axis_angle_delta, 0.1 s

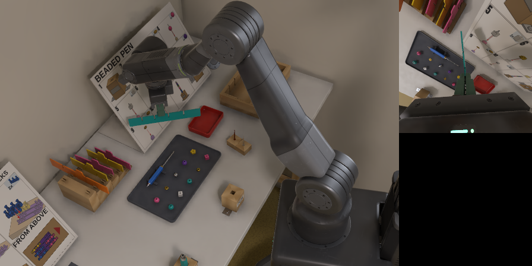R 547 -240 934, 0 0 -100, 36 -93 0, 2. Base. Camera 143 755 2069, 18 -62 -76, -98 -21 -6

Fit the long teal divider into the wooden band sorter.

position: -3.7 -3.9 -0.1; rotation: 0.01 0.01 1.00 7.0; gripper: 0.0
base: 0.0 0.0 0.0
